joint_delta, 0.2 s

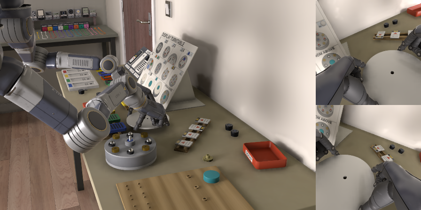R joints -10 48 -65 65 16 -58 73, 520 183 27, -4 34 -94, 99 10 -1, 74, tips 13 -14 122, 14 107 123, 6 44 75, -10 40 66, -22 40 59. L joints 82 55 -97 90 61 -43 21, 507 311 28, 3 -34 -94, -99 -10 0, 73, tips 14 13 123, 15 -107 123, 6 -44 75, -10 -41 66, -21 -40 59. Torso joints 587. Base. Camera 344 -1062 596, 15 92 -36, 99 -17 -2

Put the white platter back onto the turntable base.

R501509506517507482496496t506503502i502500501m500500500r500500500l500500500 L498511510518505483512498t505498501i502502501m500500500r500500499l500500500 B500500500
